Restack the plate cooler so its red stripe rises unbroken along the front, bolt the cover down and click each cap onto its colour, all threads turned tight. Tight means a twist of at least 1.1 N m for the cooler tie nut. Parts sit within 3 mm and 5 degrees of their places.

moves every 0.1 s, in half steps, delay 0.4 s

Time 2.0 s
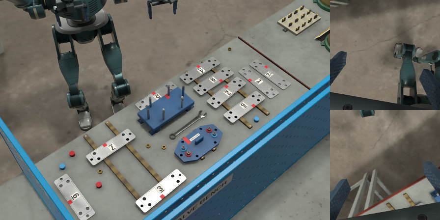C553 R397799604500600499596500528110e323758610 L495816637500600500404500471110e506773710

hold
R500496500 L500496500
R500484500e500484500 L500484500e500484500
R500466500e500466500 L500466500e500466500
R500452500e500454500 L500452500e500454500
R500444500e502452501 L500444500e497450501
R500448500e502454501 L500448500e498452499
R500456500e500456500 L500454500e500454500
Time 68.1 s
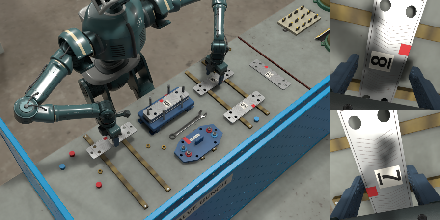C553 R441870495500600499563499422063e371796479 L560880592499600500564500423076e560795660

R579452561e620474478
R584466565
R587478568
R587488571
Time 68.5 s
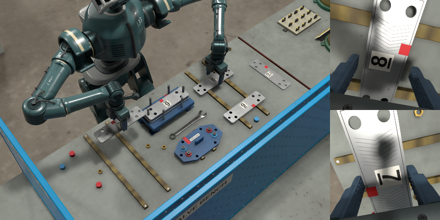C553 R452851503500600499563499422063e384790473 L560880592499600500564500423076e560795660

R587496571
R587502571
R587508571
R587516568e607502550
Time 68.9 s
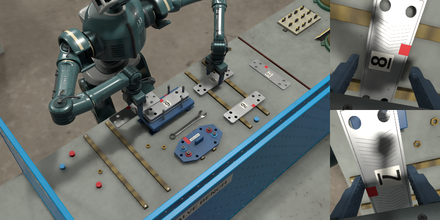C553 R469844517500600499563499422063e411786470 L560880592499600500564500423076e560795660

R581526563 Le500500500
R558536546
R532540527
R512532510
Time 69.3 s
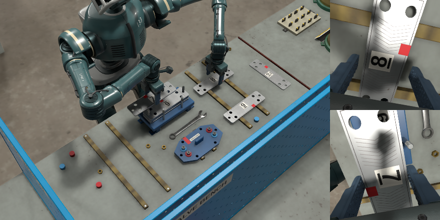C553 R488844532500600499563499422063e437786477 L560880592499600500564500423076e560795660

hold
hold
hold
hold
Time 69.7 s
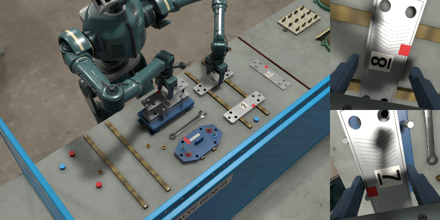C553 R500850542500600499563499422063e452788485 L561880592499600500564500423076e560795660

R501510496 L500508500
R502522494 L500516503
R501528496 L500520503
R500530500 L500518500500498500460
R500540500 L500512500500500500460
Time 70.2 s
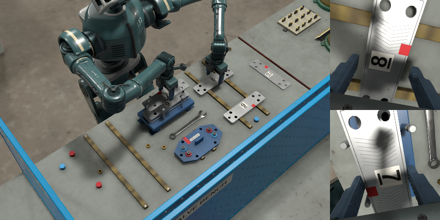C553 R500852542500600499563499422063e452789486 L560880592499600500564500423076e560795660

R500546500 L500504500500500500460
R500540500 L500500500500500500460
R500526500 L500500500500500500490
R500512500 L500500500500500500490
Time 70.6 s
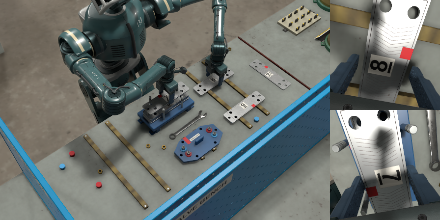C553 R501857541500600499563499422063e452792486 L560883592499600500564500423072e561796659

L500500500500500500490
R500500500
hold
hold
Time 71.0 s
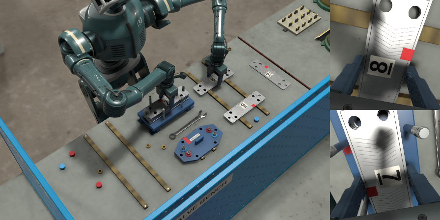C553 R501865541500600499563499423063e452796486 L560884592499600500564500423063e561796659

hold
R500500500500500500513
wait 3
R501488498 L498488499
R505468494 L497464497500502500500
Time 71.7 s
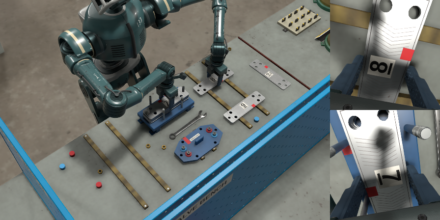C553 R501866541500600499563499422067e452797486 L560884592499600500564500423063e561796659

R521456476 L491436492500510500500
R540458450 L483410486500522500500
R559472430502500501460 L474398478500530500500
R567490420502500501460 L463398469500534500500
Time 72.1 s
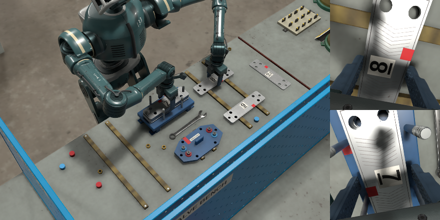C553 R501865541500600499563499422076e452796486 L560883592499600500564500423063e561796659

R571502416500500500460 L451406462500534500500
R568510416498500499463 L442418454502534501500
R571516416 L434430445502534501500
R570520417 L425444437500534500500e539486407
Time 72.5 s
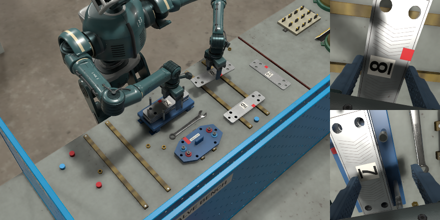C553 R508857532500600499563499422075e451792485 L557866589499600499553500415063e559793662

R567528420 L420458433500534500500e535484393
R564536423 L415470431500534500500e531486380
R553546437 L413482429499534502500e520488373
R535548459 L413488427499534502500e508488366
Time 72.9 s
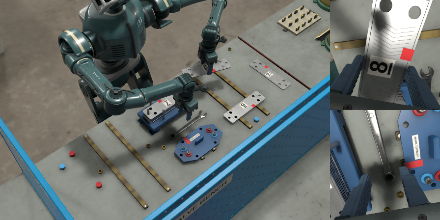C553 R522858515500600499563500422039e454794487 L546849580499600500531500405063e564792653

R515540482 L412496428499534502500e497492367
R505522494 L412502428500534500500
L413508429500534500500
L415514431500534500500
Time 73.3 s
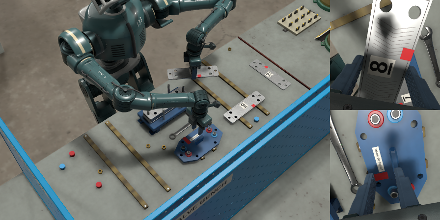C553 R535865499499600500563500422029e461798495 L528842566499600500506500400063e570789628

R502500501 L430528444499530502500
L456540463499524502500
L479538482499540502500
L492522494500576500500
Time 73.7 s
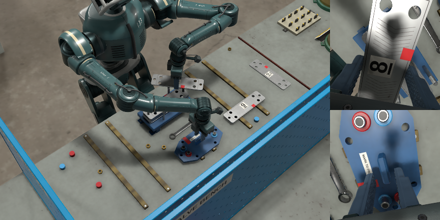C553 R537870497500600499563499422029e463802497 L510842551499600501482501402063e567788599

L498508499500604500500e500496497
L502504501500614500500e500494503
L502502501502616501500
L502504501502616501500
